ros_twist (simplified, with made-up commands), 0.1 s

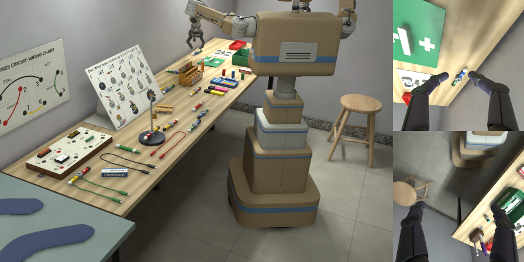R 376 -162 245, 0 0 -100, 0 100 0, 126, tips 0 -74 146, 0 74 147. L 540 457 83, 40 -6 -92, 16 99 0, 38, tips 0 28 146, 0 -27 147. Base. Camera -2056 699 910, 87 -9 -49, -8 -100 3

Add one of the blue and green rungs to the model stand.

right_twist: {linear: {x: 0.000, y: 0.000, z: 0.000}, angular: {x: 0.00, y: 0.00, z: 0.00}}
right_gripper: {position: 0.126}
right_thumb: {thumb_x: 0.000, thumb_y: 0.000, thumb_z: 0.000}
right_index: {index_x: 0.000, index_y: 0.000, index_z: 0.000}
left_twist: {linear: {x: 0.140, y: -0.058, z: 0.053}, angular: {x: 0.00, y: -0.35, z: 0.44}}
left_gripper: {position: 0.038}
left_thumb: {thumb_x: 0.000, thumb_y: 0.000, thumb_z: 0.000}
left_index: {index_x: 0.000, index_y: 0.000, index_z: 0.000}
cmd_vel: {linear: {x: 0.000, y: 0.000}, angular: {z: 0.00}}
